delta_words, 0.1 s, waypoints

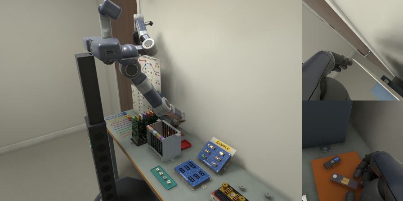R 111 842 1359, -40 91 9, 20 -1 98, 14, tips 18 27 106, 18 68 108, 6 43 74, -10 40 66, -21 39 59. L -101 201 1668, 0 100 0, 19 0 -98, 96, tips 15 12 123, 21 -106 124, 4 -106 125, -13 -107 122, -28 -104 102. Base. Camera 846, -2 39 92, 100 5 0

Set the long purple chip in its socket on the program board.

R left 1 down 2 tipaway 0 close 6t500504500i500496500m500500500r500500500l500500500 L right 1 away 1 B500500500
